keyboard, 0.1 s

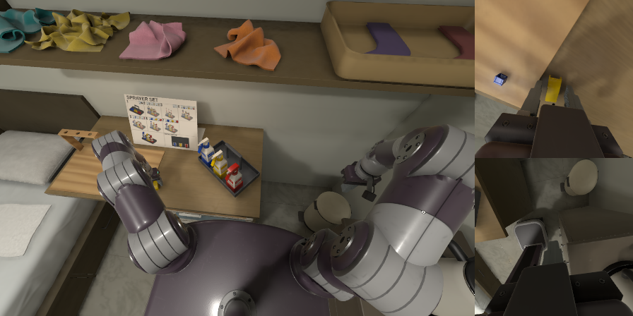R 404 624 278, 0 100 1, 99 0 -11, 0. L -441 894 419, 0 100 0, 96 0 27, 46. Base. Camera 916, 0 84 55, 100 0 0

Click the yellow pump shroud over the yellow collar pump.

L> x40
